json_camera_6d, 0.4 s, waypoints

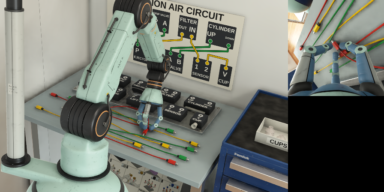R 9 118 1638, -19 98 -1, 21 5 98, 22, tips 0 -18 146, 17 9 146, -18 8 146. Base. Camera 934, 6 -87 -49
{"arm": {"position": [0.009, 0.118, 1.638], "rotation": [-0.958, -0.185, 0.219, 0.213, 0.053, 0.976], "gripper": 0.022, "thumb": [0.000, -0.018, 0.146], "index": [0.017, 0.009, 0.146], "middle": [-0.018, 0.008, 0.146]}, "base": [0.000, 0.000, 0.000]}

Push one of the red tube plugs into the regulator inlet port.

{"arm": {"position": [0.017, 0.095, 1.653], "rotation": [-0.958, -0.184, 0.219, 0.213, 0.052, 0.976], "gripper": 0.028, "thumb": [0.000, -0.021, 0.146], "index": [0.020, 0.011, 0.146], "middle": [-0.020, 0.011, 0.146]}, "base": [0.000, 0.000, 0.000]}
